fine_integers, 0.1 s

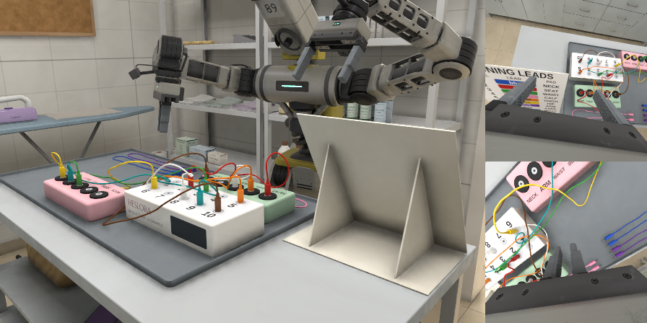R 523 -165 192, 14 -8 -99, -53 -85 -1, 17. L 503 283 339, 60 -16 -79, -26 -97 0, 110. Base. Camera 1294 659 388, -78 -57 -26, -58 81 -2
52275,-16504,19186,29692,-8603,2475,1707,50273,28287,33931,28694,-3730,9889,11000,0,0,0

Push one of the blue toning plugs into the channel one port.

49228,-19342,19101,28778,-12166,677,1707,50279,28278,33931,28699,-3729,9890,11000,0,2,1
